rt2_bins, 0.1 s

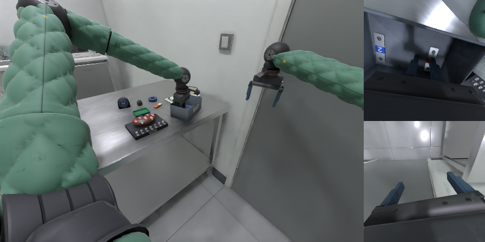R 854 157 134, 0 0 -100, 0 100 0, 110. L 681 512 19, -1 0 -100, -98 -20 1, 28. Camera 131 61 429, 64 53 -55, 63 -77 0

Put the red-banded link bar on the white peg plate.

0 128 128 128 128 128 128 0 125 127 129 128 128 128 191
